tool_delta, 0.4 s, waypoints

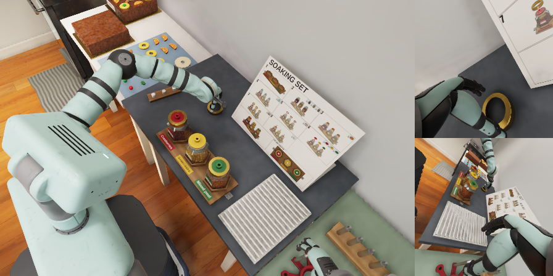R 256 692 78, 0 100 0, -9 0 100, 67, tips 13 0 104, 20 79 106, 6 79 106. L 54 862 727, 0 100 0, -35 0 -94, 77, tips 13 5 105, 20 -84 105, 5 -84 105. Base. Camera 1745, 2 84 54, 100 -2 0

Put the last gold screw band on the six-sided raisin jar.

R500500500500500500501t500500500i500500500m500501500 L501498527500501500501t500500500i499499500m500500500 B500500500
